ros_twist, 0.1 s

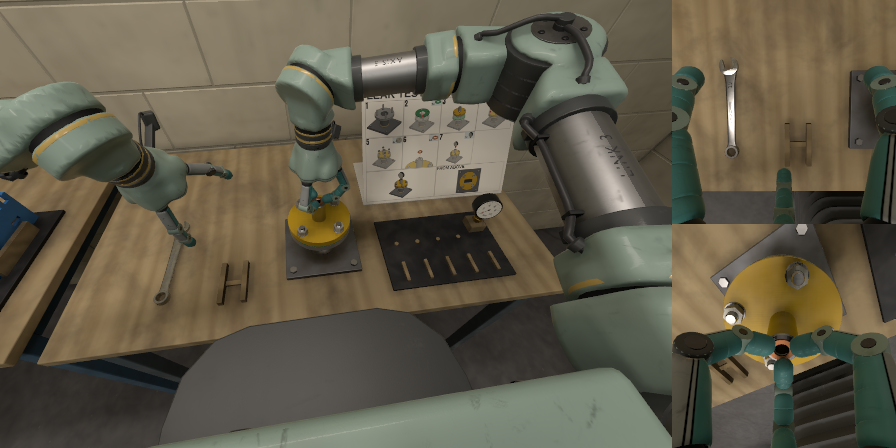R 478 -27 982, 0 0 -100, -87 -50 0, 16, tips 0 -17 133, 13 7 133, -14 7 133. L 478 216 1030, 48 0 -88, 43 -87 23, 142, tips 0 82 147, 71 -41 147, -71 -41 147. Base. Head -8 52. Camera 101 -9 1386, 61 -9 -79, -14 -99 0

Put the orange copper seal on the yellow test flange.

right_twist: {linear: {x: 0.000, y: 0.000, z: 0.000}, angular: {x: 0.00, y: 0.00, z: 0.00}}
right_gripper: {position: 0.019}
right_thumb: {thumb_x: 0.000, thumb_y: -0.020, thumb_z: 0.000}
right_index: {index_x: 0.016, index_y: 0.010, index_z: 0.001}
right_middle: {middle_x: -0.020, middle_y: 0.006, middle_z: 0.000}
left_twist: {linear: {x: 0.000, y: 0.000, z: 0.000}, angular: {x: 0.00, y: 0.00, z: 0.00}}
left_gripper: {position: 0.142}
left_thumb: {thumb_x: 0.000, thumb_y: 0.000, thumb_z: 0.000}
left_index: {index_x: 0.000, index_y: 0.000, index_z: 0.000}
left_middle: {middle_x: 0.000, middle_y: 0.000, middle_z: 0.000}
cmd_vel: {linear: {x: 0.000, y: 0.000}, angular: {z: 0.00}}
head: {pan: 0.00, tilt: 0.00}
